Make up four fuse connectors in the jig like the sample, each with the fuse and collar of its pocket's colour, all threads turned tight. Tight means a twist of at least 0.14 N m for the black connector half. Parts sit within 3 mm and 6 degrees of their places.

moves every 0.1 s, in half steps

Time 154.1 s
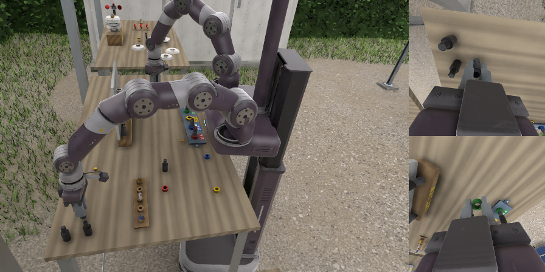C536 R451665583500600499557500582023e490554562 L415689398500600500489500599018e467589416

L515426530498500499500
L524434558
R502498501 L533452583
L540472599
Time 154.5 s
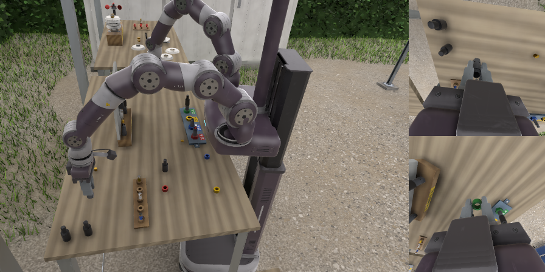C536 R451665583500600499557500582023e490554562 L420677412499600499488501599018e471574423

L541484605
L543492606503500499500
L543494606
L541494605
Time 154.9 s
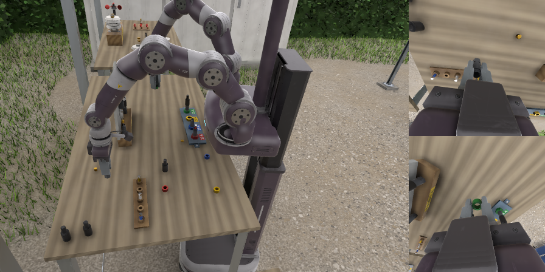C536 R451665583500600499557501582023e490554562 L429675434500600499488501599018e475566436

L541494605
L542496607
L542496607
L543496606
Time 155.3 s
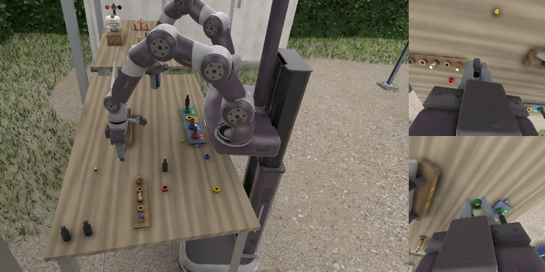C536 R451665583500600499557501582023e490554562 L438675457500600499488501599018e479561449

L543494606
L543496606
L543496606
L543496606
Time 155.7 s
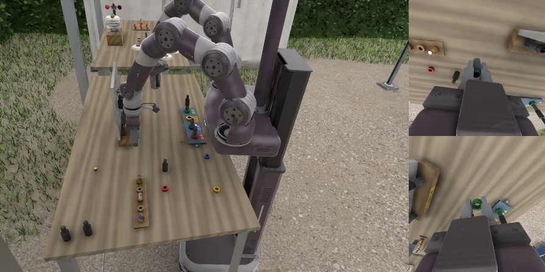C536 R451665583500600499557501582023e490554562 L446674479500600499488501599018e484560462

L543494606
L543494606503498499500
L543496606
L543498606
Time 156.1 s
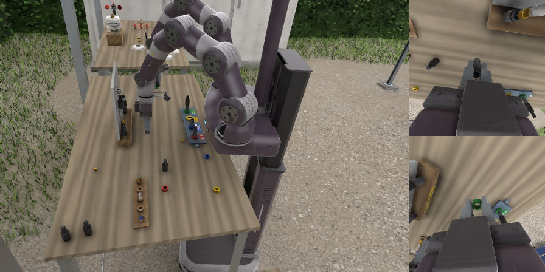C536 R451665583500600499557501582023e490554562 L455673502500600499487501599018e489560475

L540498602
L538504591
L530508575
L521512551
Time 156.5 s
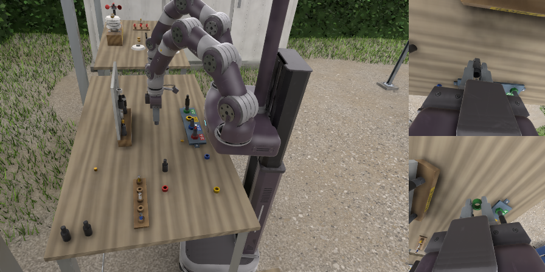C536 R451665584500600499557501582023e490554562 L462675521500600499487501599018e494565487

L514516531
L508512514
L502504504
L503500499
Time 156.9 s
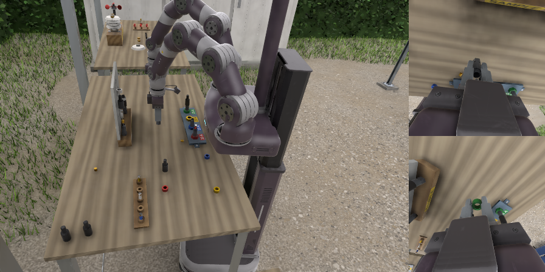C536 R451665583500600499557501582023e490554562 L463677523500600500488500599018e494566489

hold
hold
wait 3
L501500494
hold
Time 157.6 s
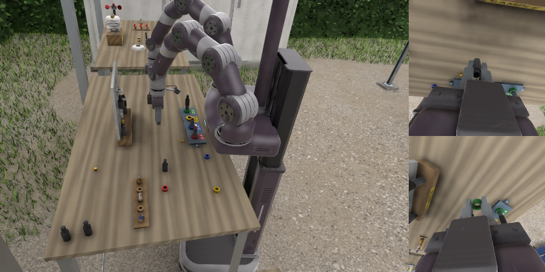C536 R451665583500600499557501582023e490554562 L463677522500600500488500599018e494566489

hold
hold
B499500496
B496498485
B491496469
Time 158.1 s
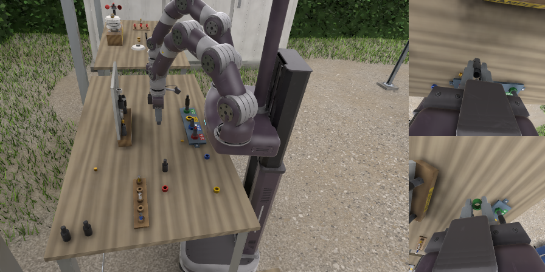C536 R453665585500600500558500581023e492554563 L464677524500600500489500599018e495566490

B487494453
B483493441
B481492434
B481492432
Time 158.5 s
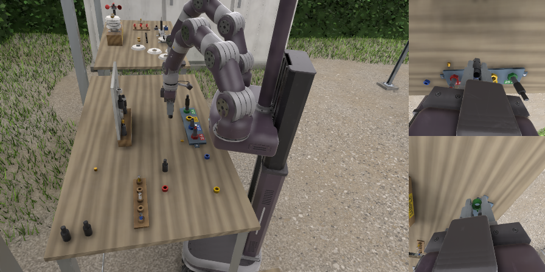C536 R478665604500600499571501571023e512554575 L478677541500600500506500600018e503566502

B482492434
B483493440
B486494450
B490495465
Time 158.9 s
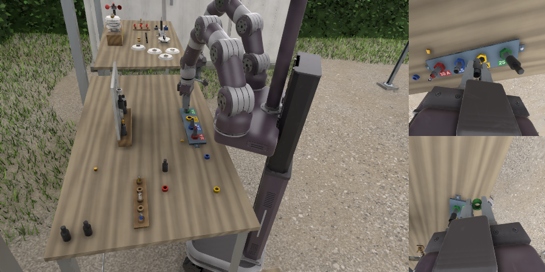C536 R507665618499600499582501557023e535554584 L496677557500600500524500597018e513566514

B495497482
hold
R498498496501500498500
R498498496
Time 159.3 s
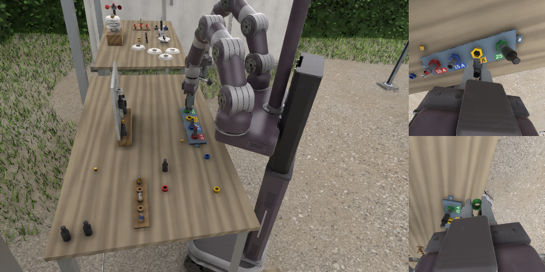C536 R512665620500600500584500554023e540554585 L499677559500600500527500596018e515566516

hold
hold
hold
hold
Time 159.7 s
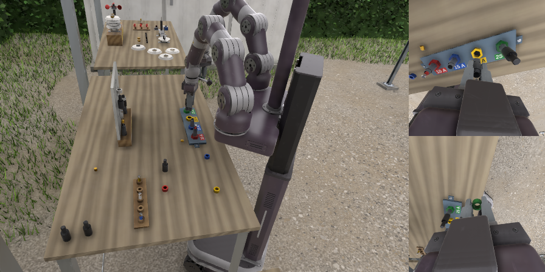C536 R512665620500600500584500554023e539554585 L499677559500600500527500596018e515566516

hold
L502492501
L504492505
L506514506500502500500
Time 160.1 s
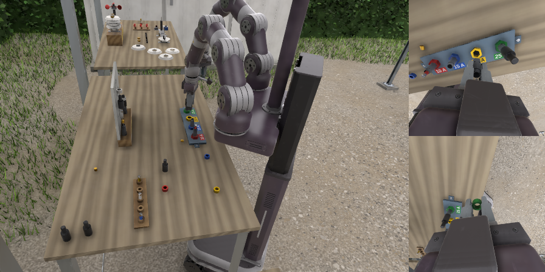C536 R512665620500600500584500554023e539554585 L499676560500600500527500596018e515566516

L505540503
L503544499502502501500
L501532498502502501500
L502518497
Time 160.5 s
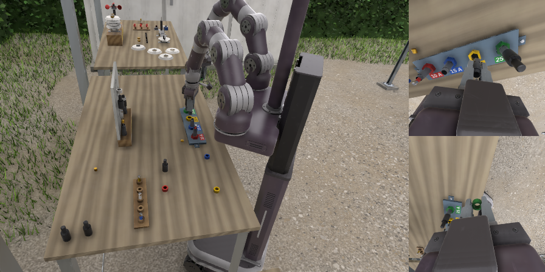C536 R512665620500600500584500554023e539554585 L500684561500600500528500596018e515572519

L502508497500502500500
L501502498
hold
hold
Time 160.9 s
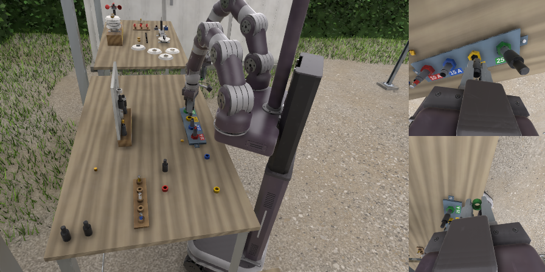C536 R512665620500600500584500554023e539554585 L500686561500600500529500596018e515573520

hold
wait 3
L499502495
L496506491500498500500
L496506491
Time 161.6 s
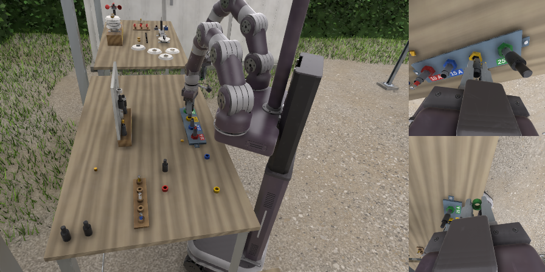C536 R512665620500600500584500554023e539554585 L499687560500600499528501596018e514574520

L496506491
L499512495
L499518497
L501520498
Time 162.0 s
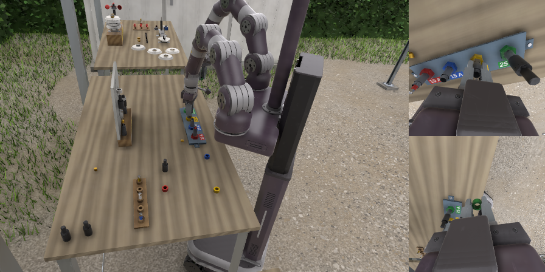C536 R512665620500600500584500554023e539554585 L499690559500600499528501596018e513576520

L501520498
L502512497
hold
hold
hold
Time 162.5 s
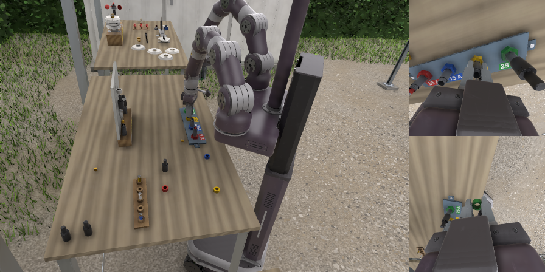C536 R512665620500600500584500554023e539554585 L499692559500600500528500596018e513577521

L501502498500498500517
L501500498
L501482498503500499500
L500458496
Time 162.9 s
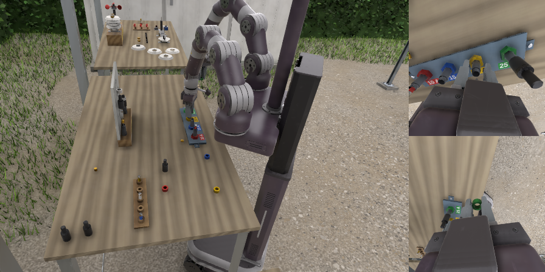C536 R512665620500600500584500554023e539554585 L499688559500600501528499596035e513574519

L501436494500500500500
L499420490
L487422467
L470436436
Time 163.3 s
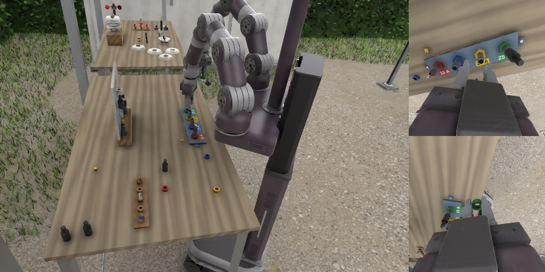C536 R512665620500600499584500554023e539554585 L497674555500600501528499596035e514565514

L458462413
L452486403
L446502402
L443510403
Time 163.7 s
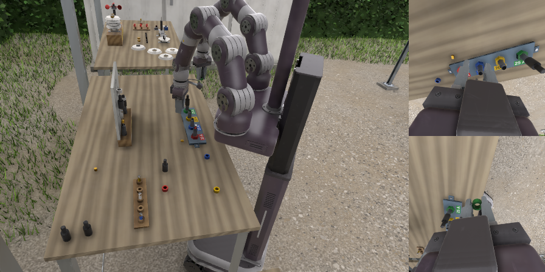C536 R512665620500600500584500554023e539554585 L486672535500600501528499596035e508557503

L442514404
L440514403
L437512406
L433512408
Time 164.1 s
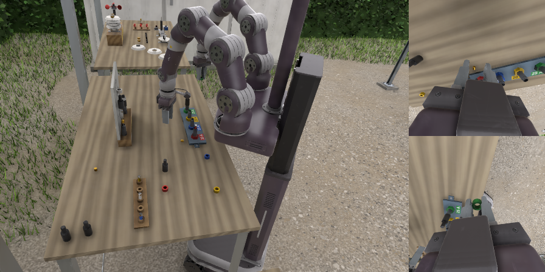C536 R512665620500600500584500554023e539554585 L473675516501600501528499596035e499556493

L432514410
L429514411
L425512413
L424512415
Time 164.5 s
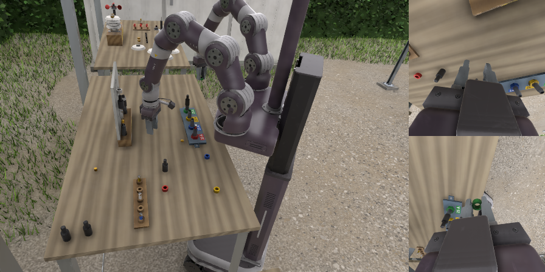C536 R512665620500600500584500554023e539554585 L457678498501600501528499596035e489559483

L423514417
L421514420
L418512422
L417512424
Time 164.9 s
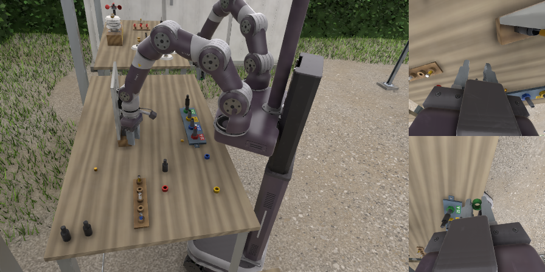C536 R512665620500600500584500554023e540554585 L440681482501600501528499596035e479564472

L415512428
L413512431
L412514433
L411516435
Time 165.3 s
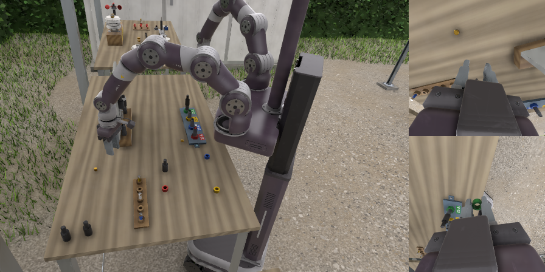C536 R512665620500600500584500554023e540554585 L421684468501600501528498596035e470574463

L417518443
L429520452
L448520466
L465520477
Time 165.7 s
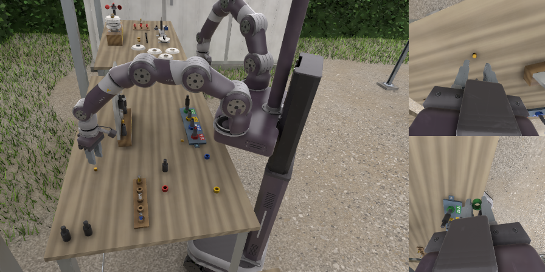C536 R512665620500600500584500554023e540554585 L407688459501600501528499596035e463587457

L481514489
L492510493
hold
L501502498
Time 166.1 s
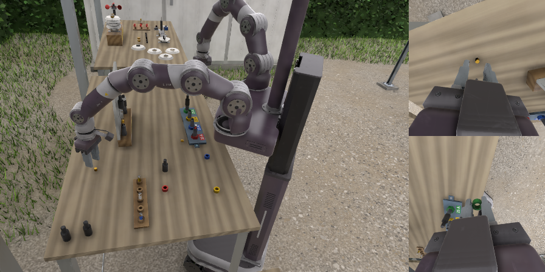C536 R512665620500600500584500554023e540554585 L405690458500600501528499596035e461591456

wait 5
L503498502
hold
hold
hold
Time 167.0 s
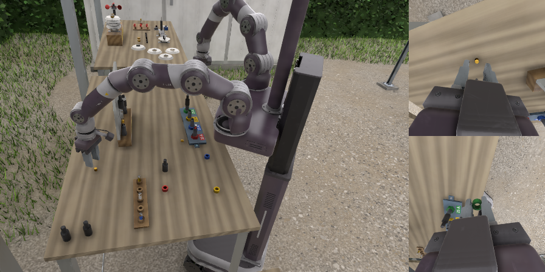C536 R512665620500600500584500554023e540554585 L406690458500600501528499596035e461591457

L508516502
L512532503
L509542501
L503538499
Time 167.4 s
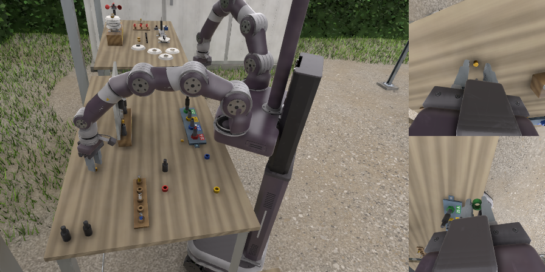C536 R512665620500600500584500554023e540554585 L407698459501600501528499596035e461595457

L503526499
L500510500
hold
hold
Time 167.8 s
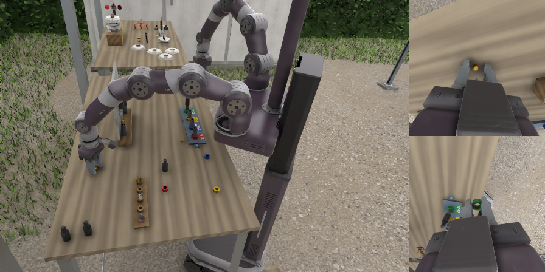C536 R512665620500600500584500554023e540554585 L407700459500600501528499596035e460598457

L503496499499500502465
hold
L503498499500500500500
hold
L503496499
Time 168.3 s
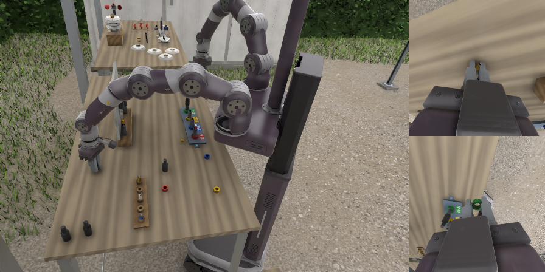C536 R512665620500600500584500554023e540554585 L407700459500600500528500596011e460598457

L503480499
L503458499
L512438507
L529428517
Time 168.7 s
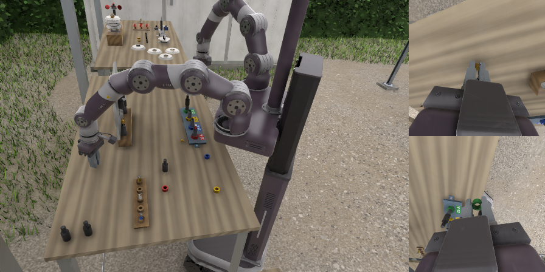C536 R512665620500600500584500554023e540554585 L408693459499600500528500596010e462590457

L557434533
L580450549
L593470558
L595484564
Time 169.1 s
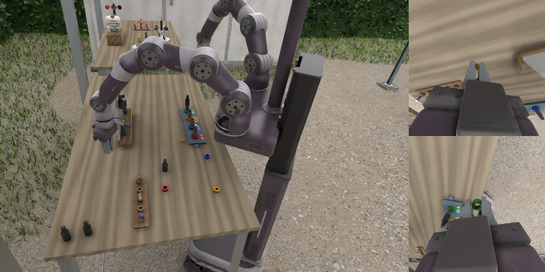C536 R512665620500600500584500554023e540554585 L422682468499600500528500596010e470573463

L595492564
L594494566
L594494568
L593494570
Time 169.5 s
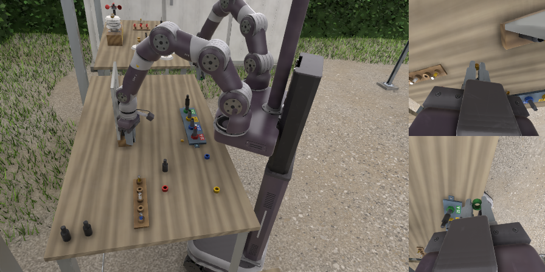C536 R512665620500600500584500554023e539554585 L442680483499600500527500596010e479564472

L593494570
L592494572
L590494573
L589494574
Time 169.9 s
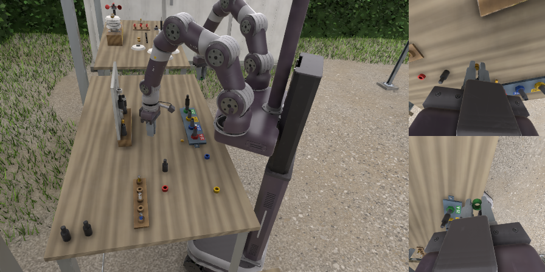C536 R512665620500600500584500554023e539554585 L461679498499600500528501596010e489559482

L589496574
L587494578
L584494579
L584494579
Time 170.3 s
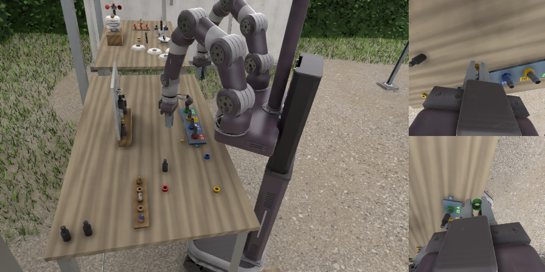C536 R512665620500600500584500554023e539554585 L479678514499600499527501596010e500557493

L583496580
L581496579
L574500573
L564502565
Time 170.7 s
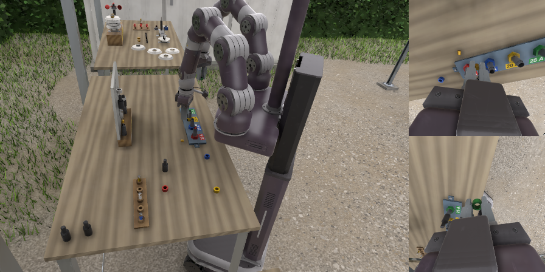C536 R512665620500600500584500554023e539554585 L495677531499600499528501596010e511558503

L548508549
L533510535
L519512520
L509510508
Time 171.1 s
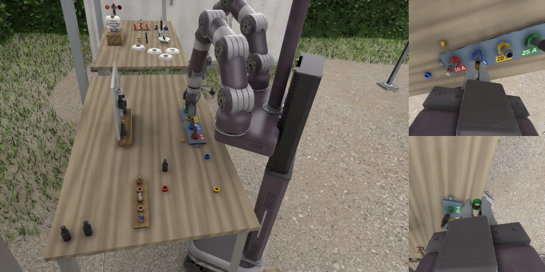C536 R512665620500600500584500554023e539554585 L503680539500600500528501596010e516561508

L504506500503500499500
hold
hold
hold
hold
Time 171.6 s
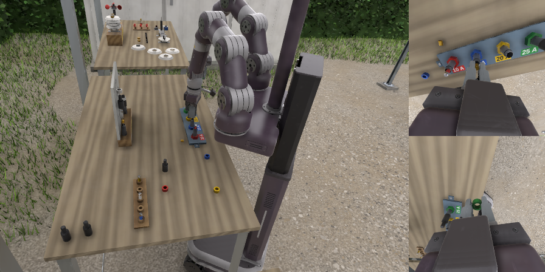C536 R512665620500600500584500554023e539554585 L503681540500600501528499596010e516561509

hold
L499500497
hold
L500498496
hold
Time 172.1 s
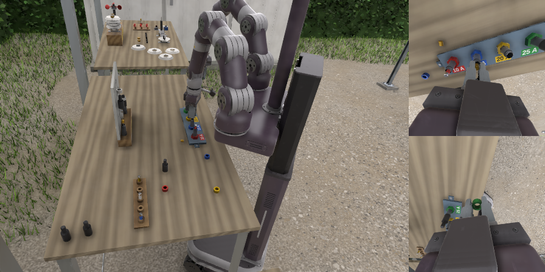C536 R512665620500600500584500554023e539554585 L503681539500600501527499596010e515561509

hold
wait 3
L501504498
L503510499
L503516499
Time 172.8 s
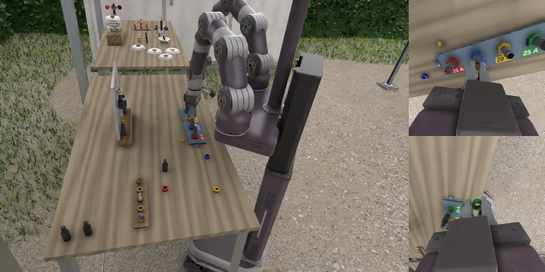C536 R512665620500600500584500554023e539554585 L503682540500600501528499596010e515562509

L502516497
L502510497
hold
hold
L502500497500500500516
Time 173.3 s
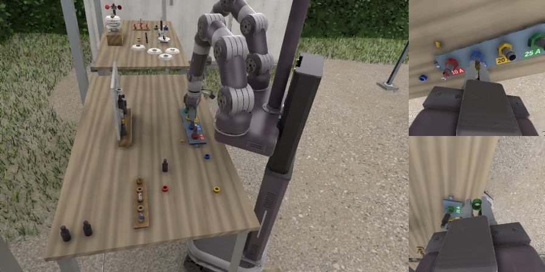C536 R512665620500600500584500554023e539554585 L503684540500600501528499596010e515564510

hold
hold
hold
L499500497
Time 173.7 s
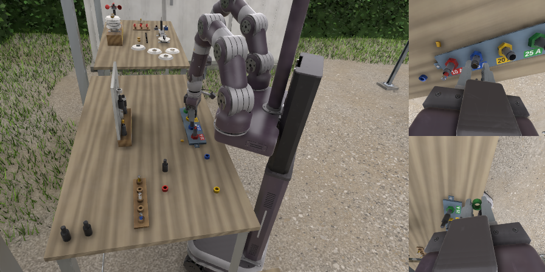C536 R512665620500600500584500554023e539554585 L503684539500600500528500596026e515564510

hold
hold
hold
R496498484500490500500 L499482490
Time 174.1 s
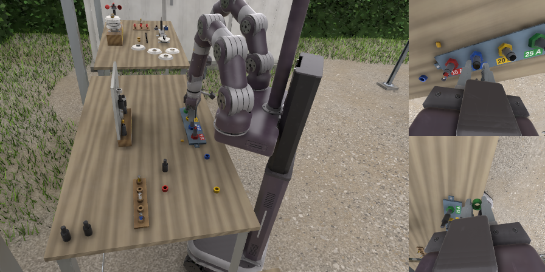C536 R512665620500600500583500555023e539554585 L503684539500600500528500596026e515564510

R488498468500478500500 L492466477500500500505
R480496447502474501500 L482464451
R473496434500474500500 L471472426
R469496422500474500500 L463484407
